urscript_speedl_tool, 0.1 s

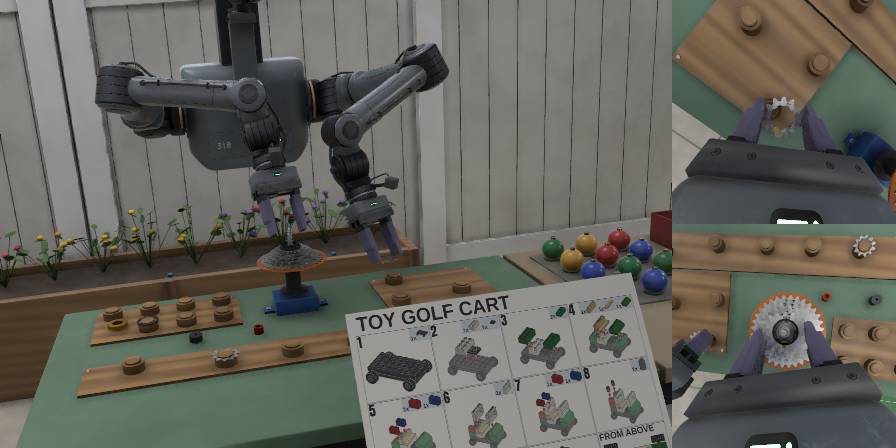R -126 413 1418, 22 88 -43, -89 0 -46, 55. L 75 507 1497, 31 88 -36, -76 0 -65, 53. Base. Camera 581, -2 28 96, 100 6 0

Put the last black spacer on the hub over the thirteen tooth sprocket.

speedl(in_tool([-0.027, 0.067, -0.082, -0.02, 0.00, 0.04]), a=5) # right
rq_move(95) # right
speedl(in_tool([0.040, 0.172, -0.181, -0.06, 0.01, 0.20]), a=5) # left
rq_move(137) # left
set_base([0.000, 0.000, 0.00])
